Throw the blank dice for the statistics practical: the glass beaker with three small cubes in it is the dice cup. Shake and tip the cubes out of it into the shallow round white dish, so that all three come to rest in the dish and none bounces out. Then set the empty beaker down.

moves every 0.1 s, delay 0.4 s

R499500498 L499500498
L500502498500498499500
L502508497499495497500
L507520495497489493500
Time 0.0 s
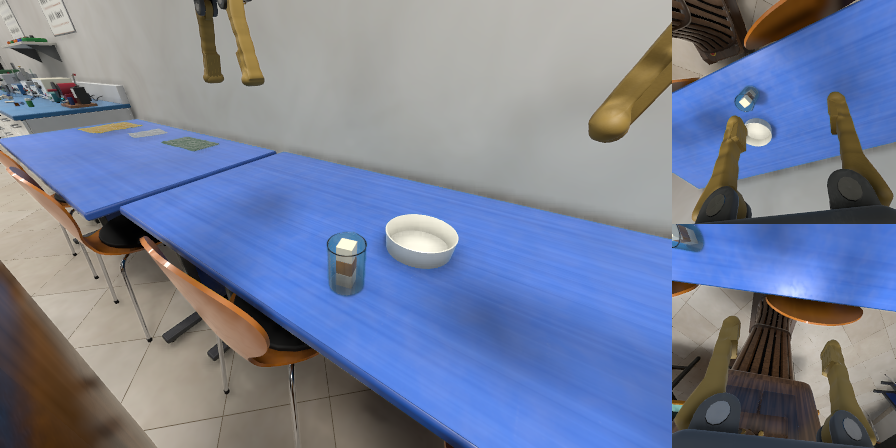C532 R548509276500600499572500431100e583426214 L463506359500600500428501569100e450403296

L512533494495482488500
L517545492492474484500
L521553491489469481500
L523556490486466480500
L523556489484465479500
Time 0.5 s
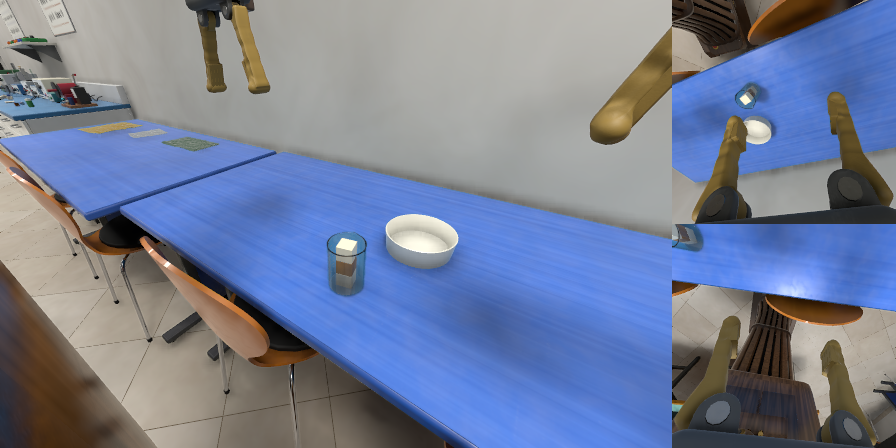C531 R548509276500600500572500431100e583426214 L465511358507600497421507561100e448405300

L523554489481464479500
L522551490478464480500
L520549491475465480500
L519546491472467480500
L516543491469468481500
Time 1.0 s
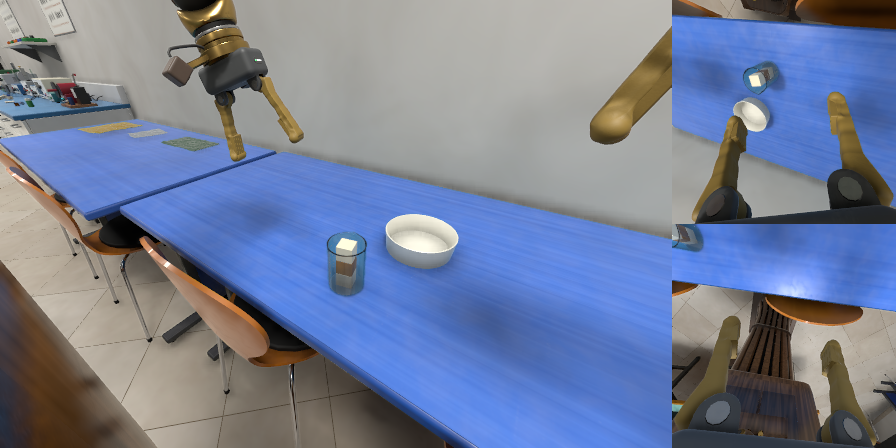C532 R547509276500600500572500431100e583426214 L475534354537592488409538516100e436420316

L514540492467469481500
L511538493465471482500
L508535494462473482500e505577518
L504533496460476483500e517577516
L501531497459479483500e525578511
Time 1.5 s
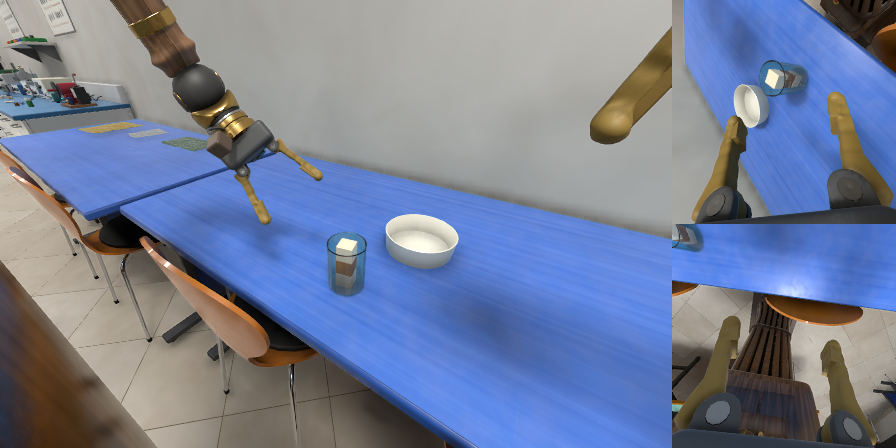C532 R547508276500600500572500431100e583426214 L483553350567571478428554457100e423447329

L499528497459483484500
L496525496460486485500
L495520496466490487500
L495514496474493490500
L496508497484496494500
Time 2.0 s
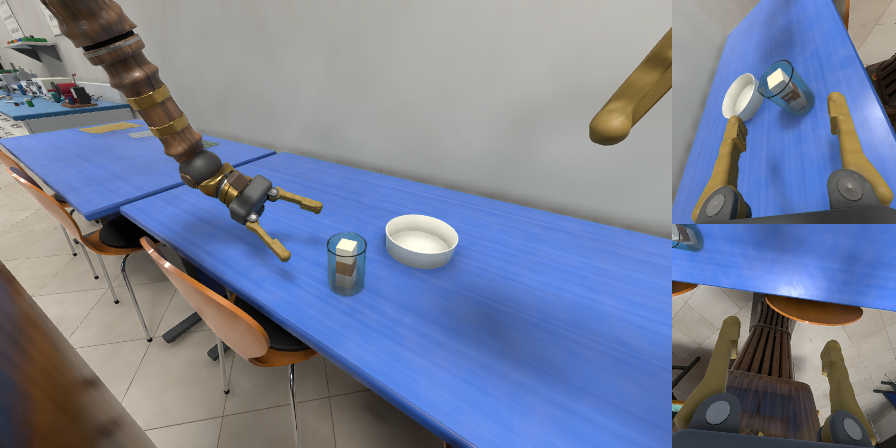C532 R548509276500600500572500431100e583426214 L486568349588539473460529413100e424476334

hold
hold
hold
hold
hold
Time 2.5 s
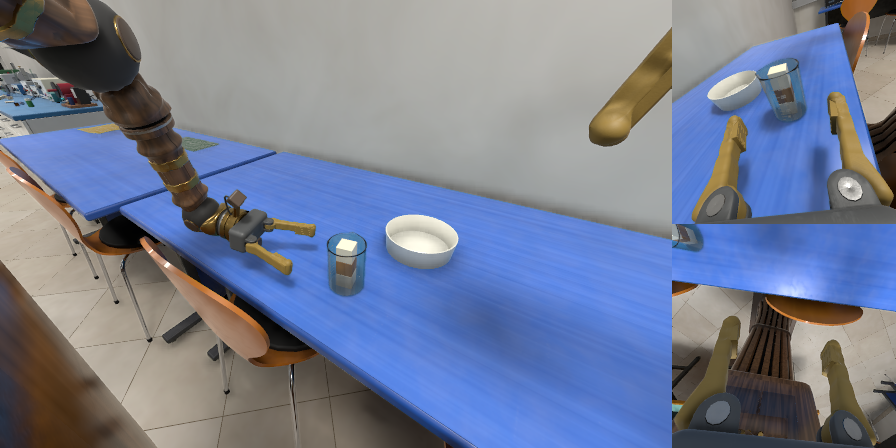C532 R547509276500600500572500431100e583426214 L485574348594518471471500404100e429494332

hold
L499498498
hold
hold
L500498498
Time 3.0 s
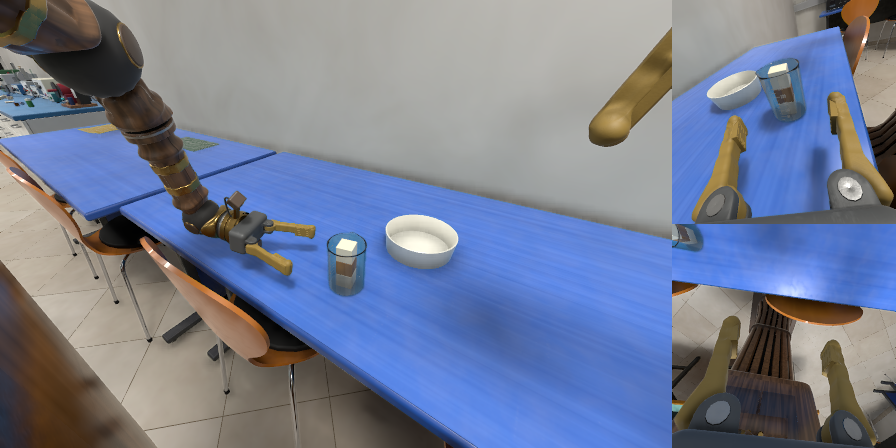C532 R547509276500600499572500431100e583426214 L485574348594517472471500404100e429494332

L504499496
L511500495
L523502492
L533503490
L540504488
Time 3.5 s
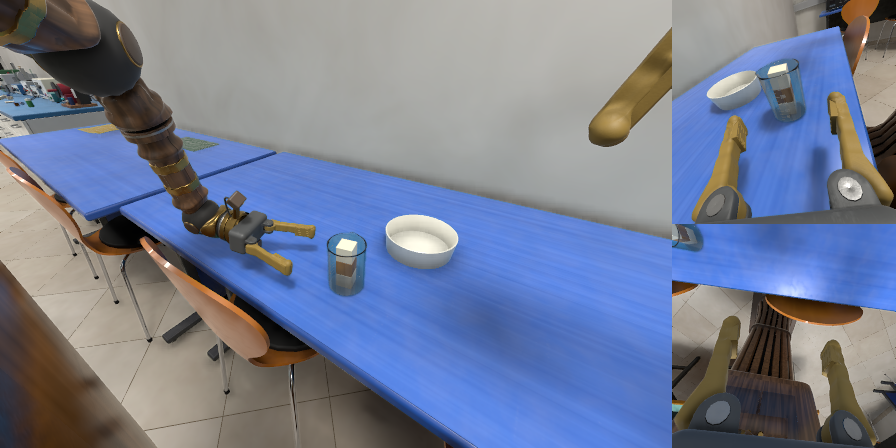C532 R547509276500600499572500431100e583426214 L485574348594518472471500404100e429494332

L542505486
L539505487
L534505488
L525503491
L516502494
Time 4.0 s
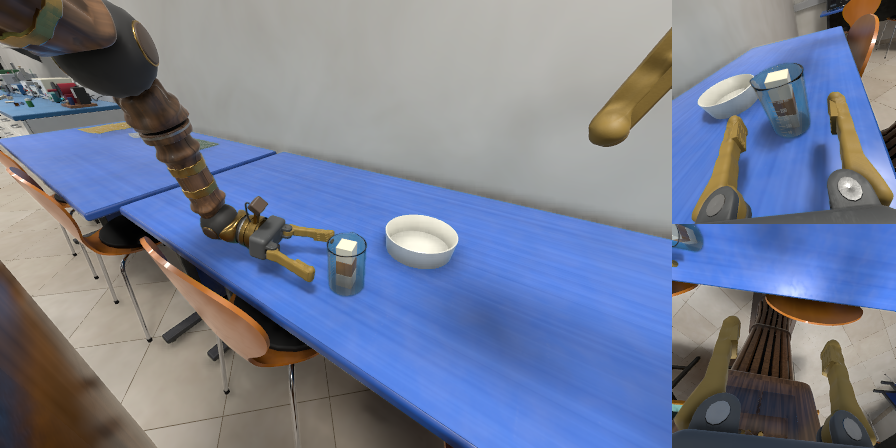C532 R548509276500600499572500431100e583426214 L498576345594517472471500404100e435495333

hold
hold
L500499498
L499499498500500500460
L499499498500500500460
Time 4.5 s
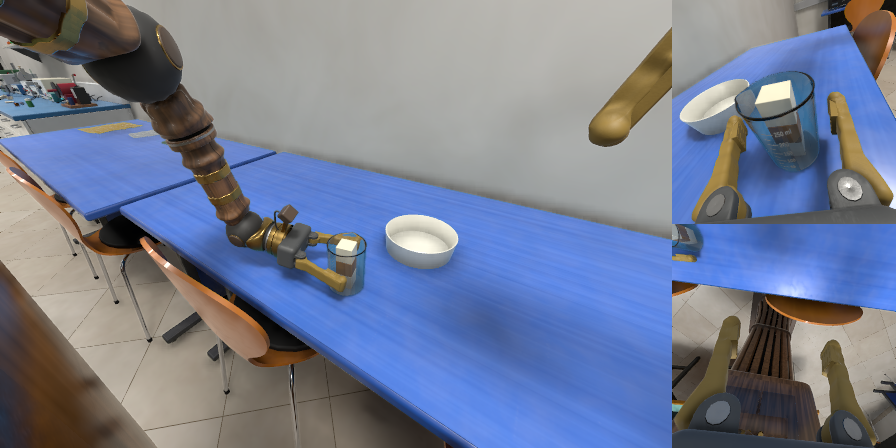C532 R547509276500600499572500431100e583426214 L508578341594517471471500404100e441496333

L499499498500500500460
L499498499500500500460
L499498499500500500460
L498498499500500500490
L499498499501500500490
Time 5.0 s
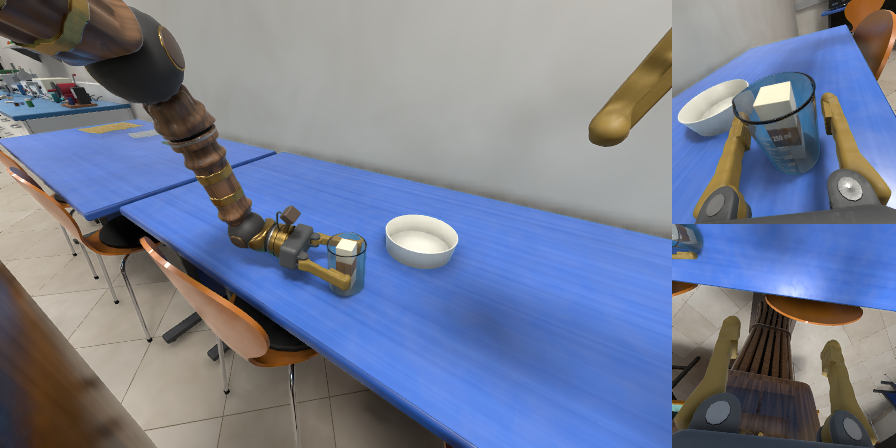C532 R547509276500600499572500431100e583426214 L509578341594517472471500404073e441496333

L499498498501500500490
hold
hold
hold
L498499499
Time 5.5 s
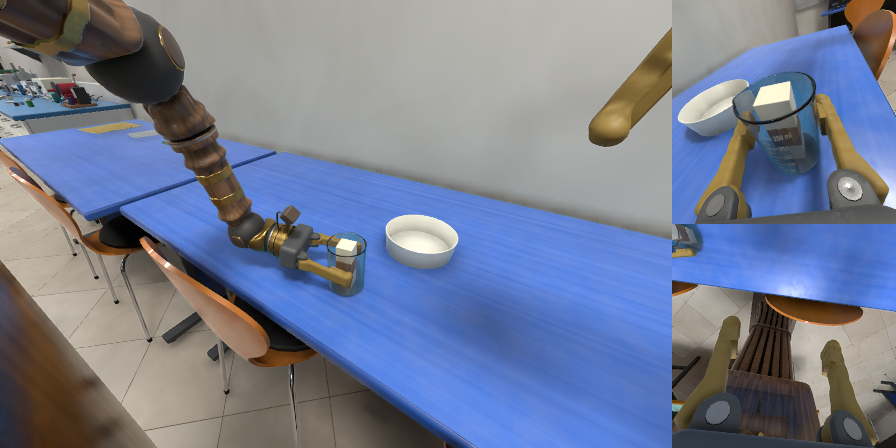C532 R547509276500600499572500431100e583426214 L509578341594517472471500404072e441496333

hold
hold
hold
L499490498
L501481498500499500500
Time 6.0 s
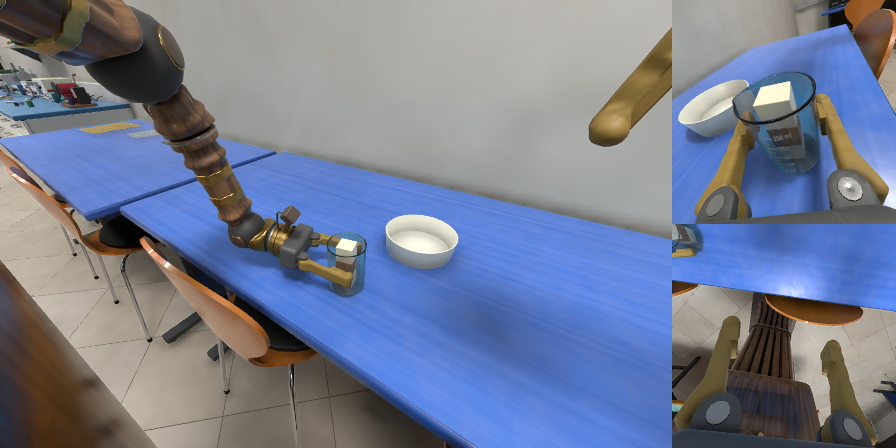C532 R547509276500600499572500431100e583426214 L508578341594517472471500404072e441496333

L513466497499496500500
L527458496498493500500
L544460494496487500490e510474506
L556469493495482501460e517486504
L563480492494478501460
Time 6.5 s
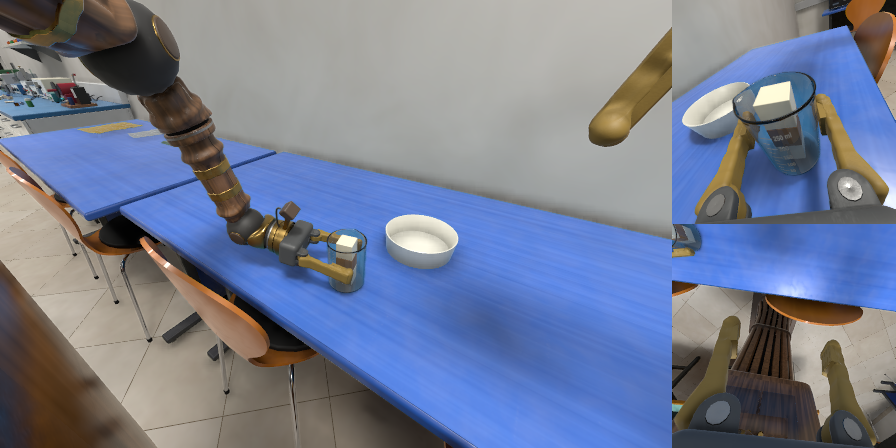C532 R547509276500600499572500431100e583426214 L510573341595517473473500404073e439492334

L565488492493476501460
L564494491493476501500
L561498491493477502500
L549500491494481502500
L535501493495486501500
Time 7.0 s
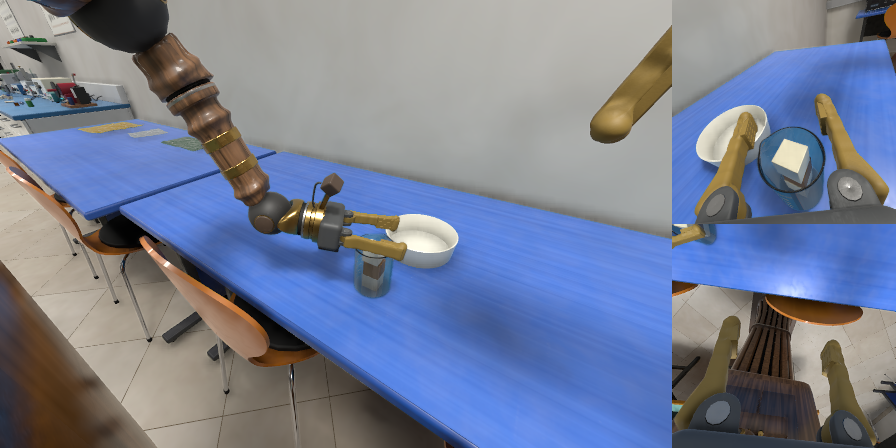C532 R547508276500600499572500431100e583426214 L532561339599517496497494400073e440484336

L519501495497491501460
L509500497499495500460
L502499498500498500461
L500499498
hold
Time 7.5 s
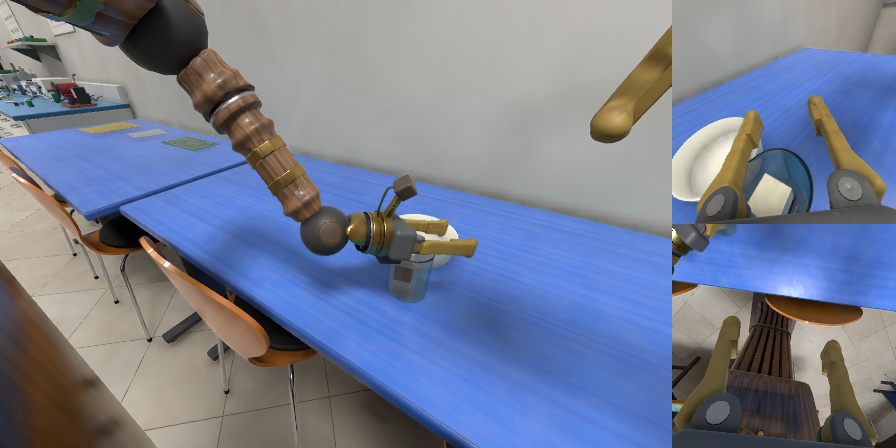C532 R547508276500600499572500431100e582426214 L551561337596519519522486403038e451489334

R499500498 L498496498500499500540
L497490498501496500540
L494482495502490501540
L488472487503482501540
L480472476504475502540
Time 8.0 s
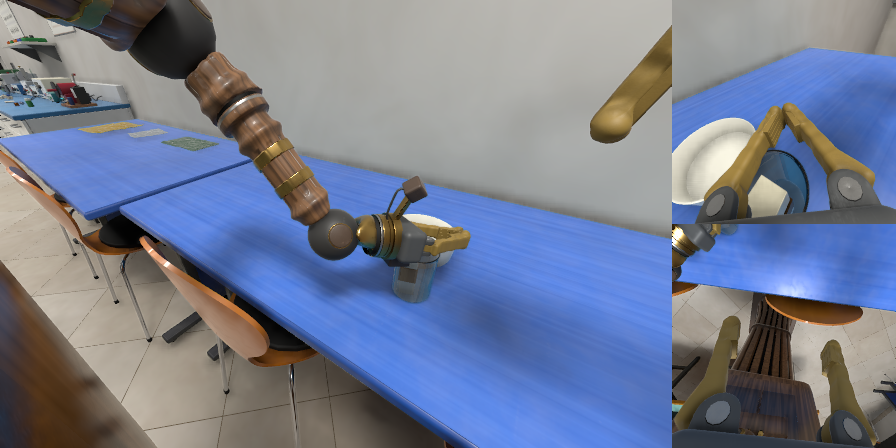C532 R547508276500600499572500431100e583426214 L552561337596519521524486404000e451490334

L470484463505468503540
L461505457505465504540
L456527457505465505540
L455543465505467504540e521576468
L457550477505470503527e501581462
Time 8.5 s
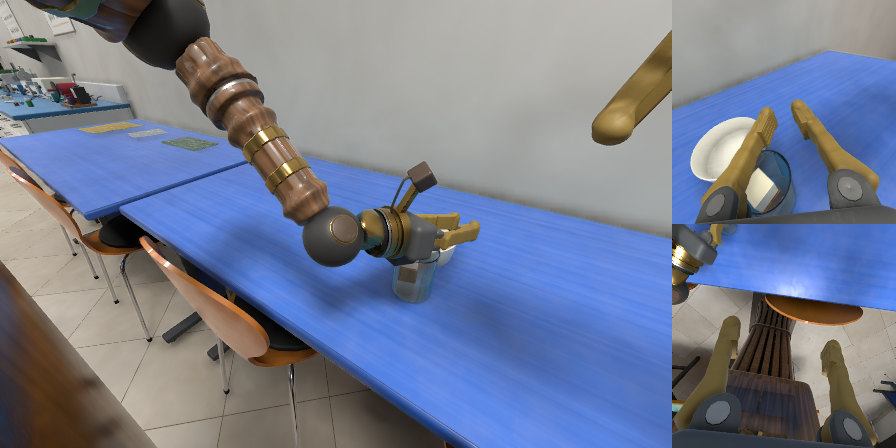C532 R548509276500600499572500431100e583426213 L547552331587519545547490413040e451489334

L460549488505475502500e486573461
L468538497504481502500e482552469
L478525501503488501500e486532478
L488513502501493501500e493516488
hold
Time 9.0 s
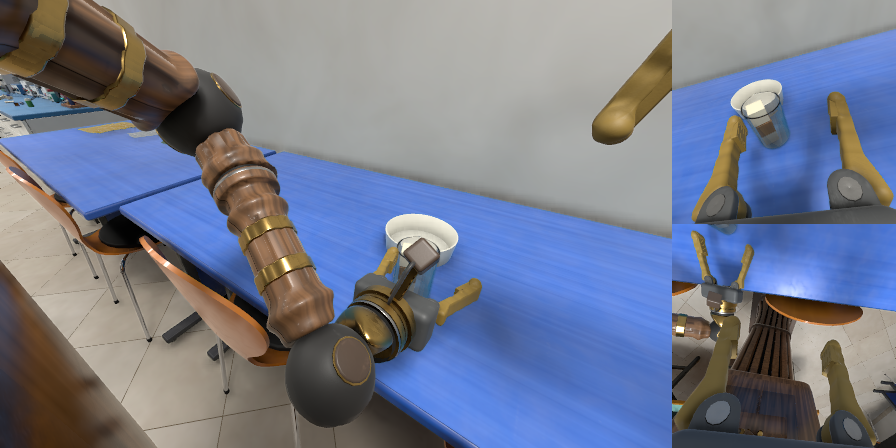C532 R548508276500600499572500431100e583426213 L530567319558519579581498441100e456516323

hold
hold
hold
L503500506e500500500
L507502515e497501500
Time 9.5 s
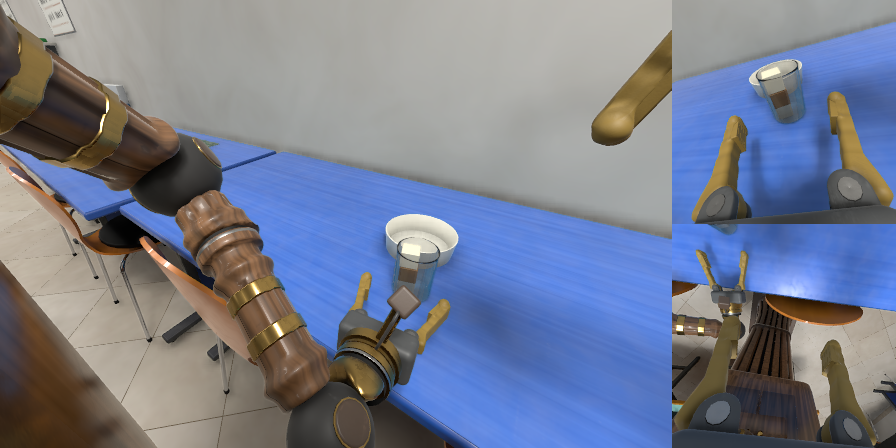C532 R548509276500600499572500431100e583426214 L525573320549518586587500451100e452525317

L514504528501501500500e499498502
L519506539
L522506543
L521506542
L517504532
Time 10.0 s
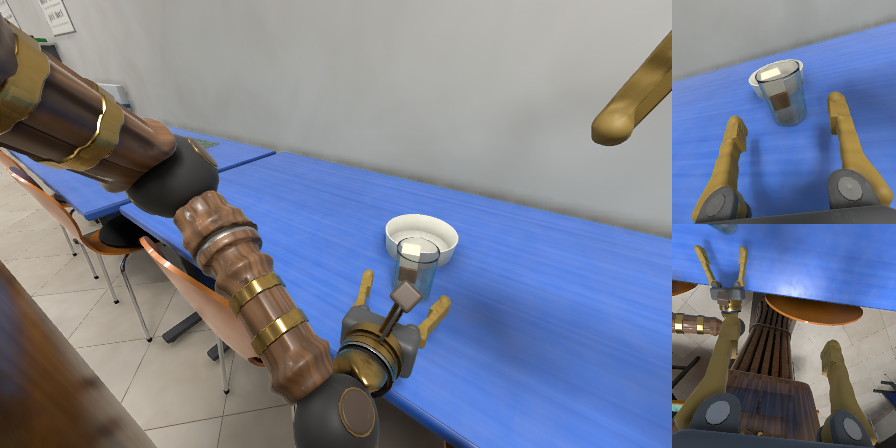C531 R548509276500600499572500431100e583426214 L527574324549518586587500451100e450525317

L512503522
L506501511
hold
hold
L500499499500500500460
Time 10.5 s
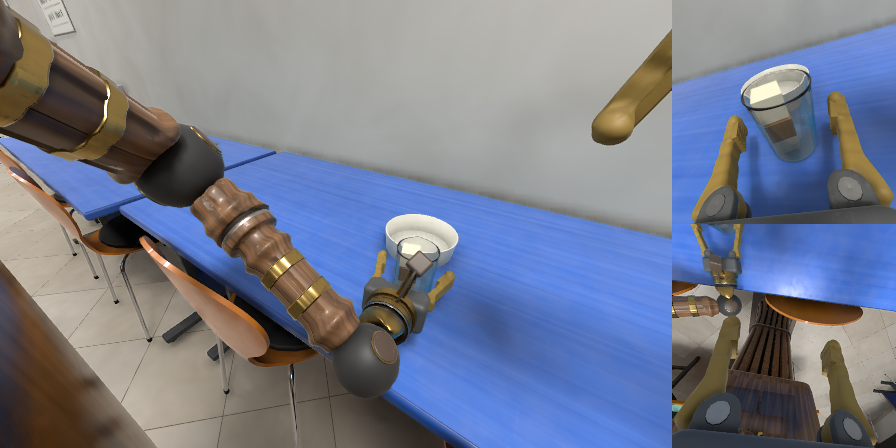C532 R548509276500600499572500431100e583426213 L535577339549517585587500450100e453522319

L499499499500500500460
L499499499500500500460
L499499499500500500460
L499499499500500500460
L499499499500500500490
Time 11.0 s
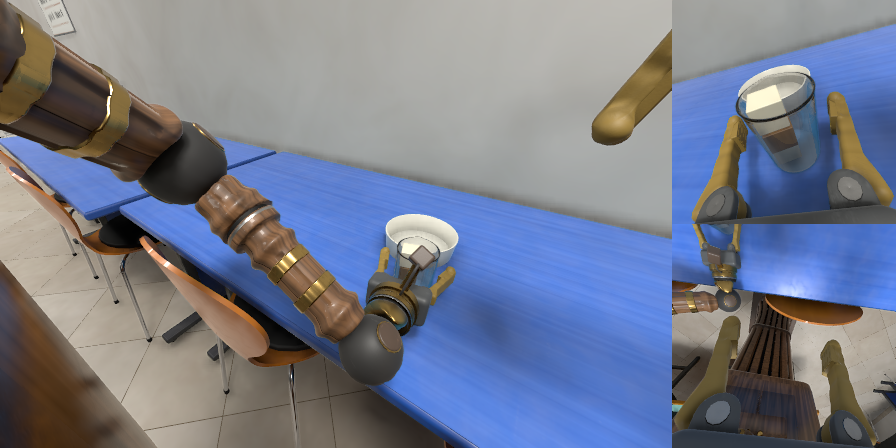C532 R548509276500600499572500431100e583426213 L536577341549517585587500450086e453522319

L499499498500500500490
L499499498500500500490
hold
hold
hold
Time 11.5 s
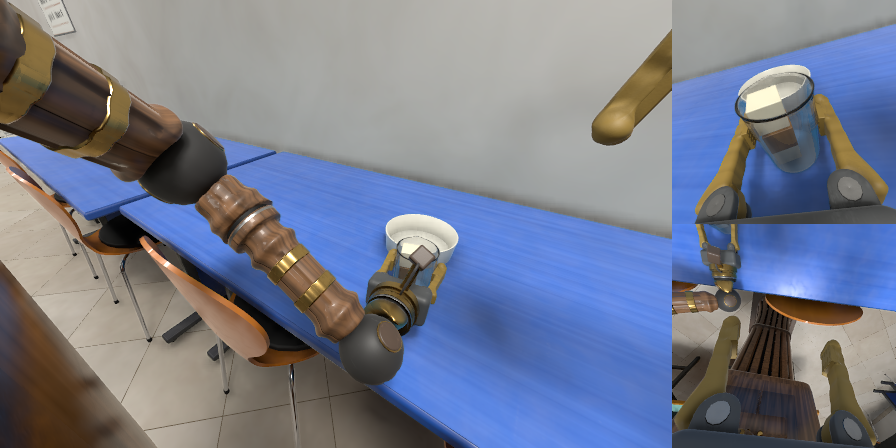C532 R548509276500600499572500431100e583426214 L536577341549517585587500450068e453522319

hold
hold
hold
L500494499
L500487499
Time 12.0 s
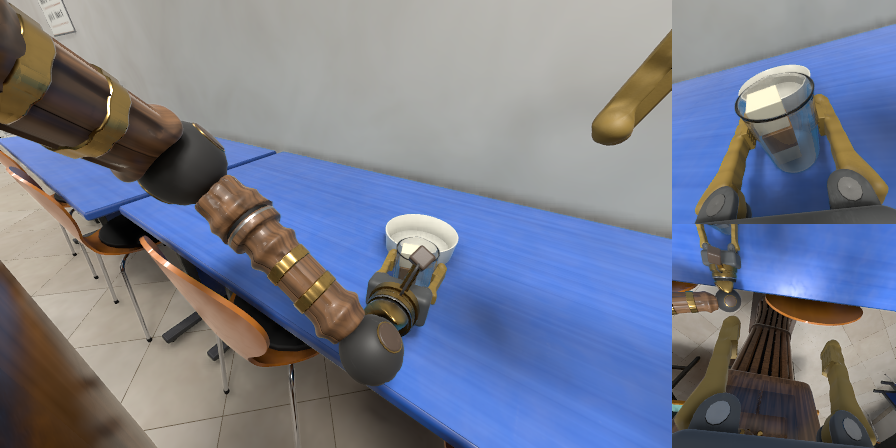C532 R548509276500600499572500431100e583426214 L536577340549517585587500450068e453522319

L501475499
L503466499500499499500
L510460499499495497500
L518461498498491495500
L527471496496486493500e534511486
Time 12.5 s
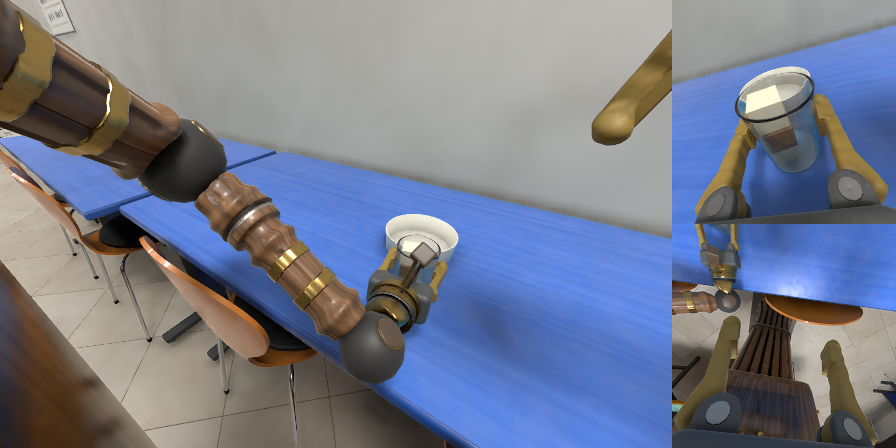C532 R548509276500600499572500431100e583426213 L536574340549518585587500450068e453521320

L531481496496482492500e540523474
L526492496496483492500e537526470
L519496497497487494500e531520474
L510499497498492496500
hold
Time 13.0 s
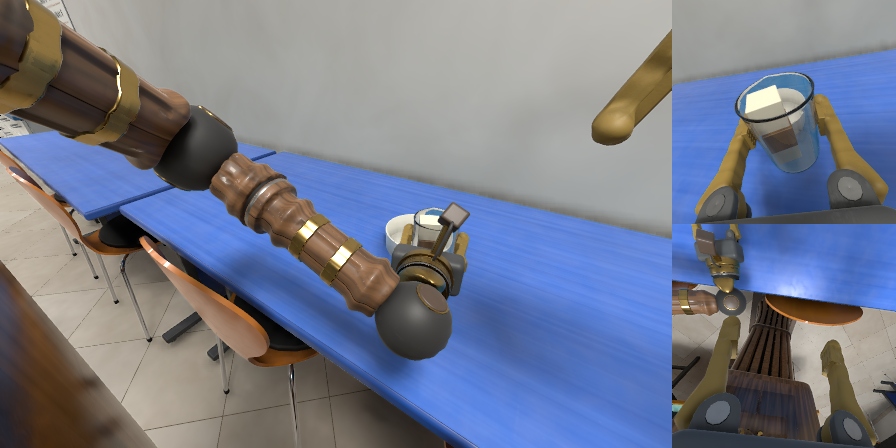C532 R548509276500600499572500431100e583426213 L544561340538518591592492463068e459521319

hold
L499498499500500500500
hold
hold
L492498507498499492500e494506496
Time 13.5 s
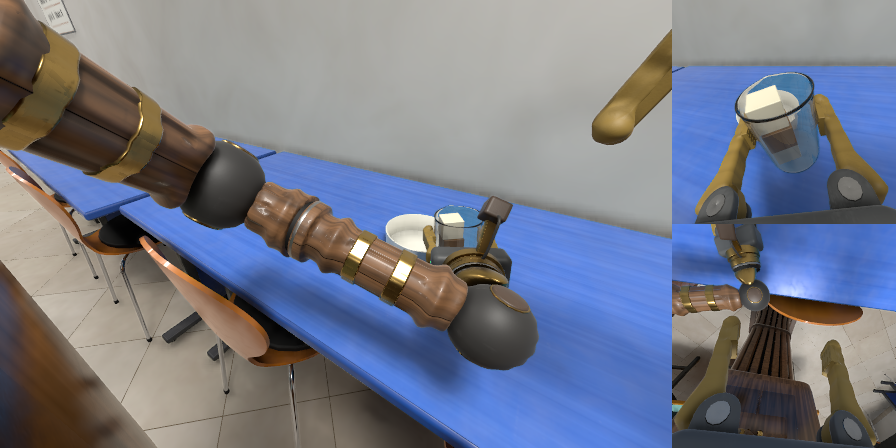C532 R548509276500600499572500431100e583426213 L549561339528519594596486475068e466526312

L486498516496497485500e485508497
L485498521496497484500e484506499
L494498521498498491500
L521498514504503513500
L545498508510507533500e549497484
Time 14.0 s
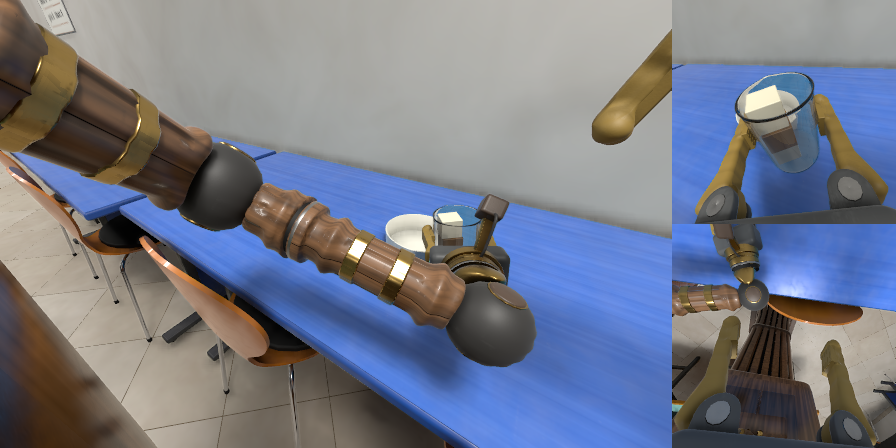C532 R548509276500600499572500431100e583426213 L548560342528519594595479476068e462527312

L545498507509507533500e548501480
L527498511505504518500e530503484
L491498520497498489500e496505497
L465498528491494467500e471507505
L465498529491494467500
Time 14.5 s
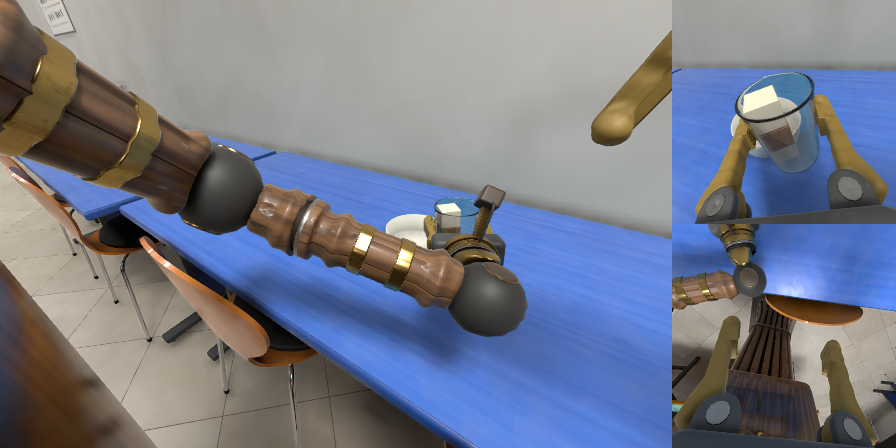C532 R548509276500600499572500431100e583426213 L557561348527519594596497473068e469528310

L484498524495497482500
L520498515504502511500
L546498508510506533500e561486488
L546497507510506533500e561489483
L528496511505504520500e542492486
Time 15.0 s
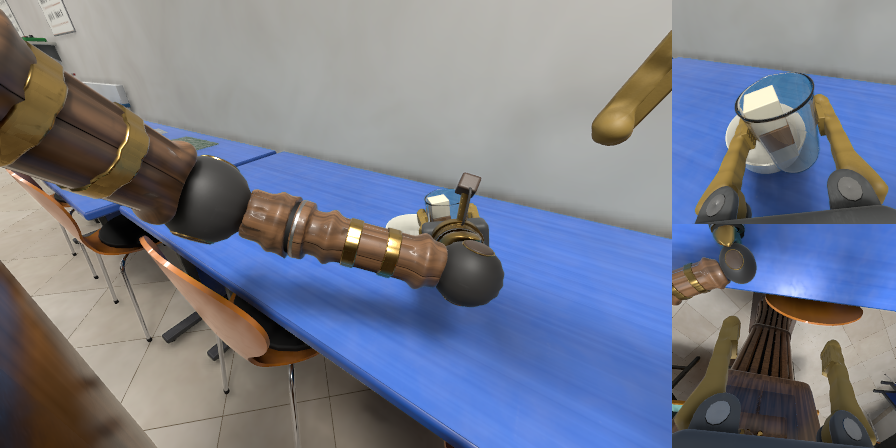C532 R547509276500600499572500431100e583426213 L550560358528519594593471478068e460529311

L503497517499501500500
L487497521495498484500
L489498515491497472500
L500496504488498466500
L510495496486499463500
